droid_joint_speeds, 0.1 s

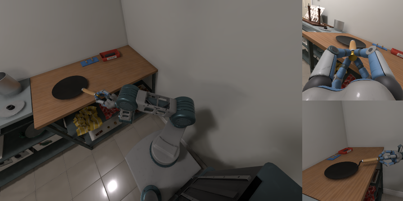R joints 64 -113 68 108 77 -73 -165, 612 176 52, 84 54 1, 47 -74 -48, 19, tips 0 -19 156, 19 0 157, 0 19 156, -19 0 156. Torso joints 519. Base. Camera 1 123 662, 49 -32 -81, -55 -83 0

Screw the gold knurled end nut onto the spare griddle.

[-0.05, 0.05, -0.02, 0.02, 0.00, 0.00, -0.01, 0.98, 0.000, 0.000, 0.000, 0.000, 0.000, 0.000, 0.000, 0.000, 0.000, 0.000, 0.000, 0.000, 0.000, 0.000, 0.000, 0.00]
